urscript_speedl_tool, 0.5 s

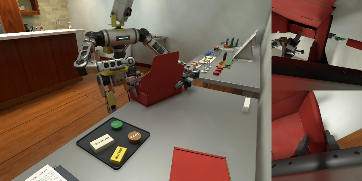R 18 447 931, 27 94 -21, -81 10 -58, 46. L 260 436 1000, -78 26 -57, 60 5 -80, 3. Base. Camera 1301, -1 42 91, 100 1 0

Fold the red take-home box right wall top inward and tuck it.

speedl(in_tool([-0.005, 0.009, 0.044, -0.13, 0.08, -0.05]), a=5) # right
rq_move(194) # right
speedl(in_tool([0.000, 0.000, 0.000, 0.00, 0.00, 0.00]), a=5) # left
rq_move(255) # left
set_base([0.000, 0.000, 0.000])
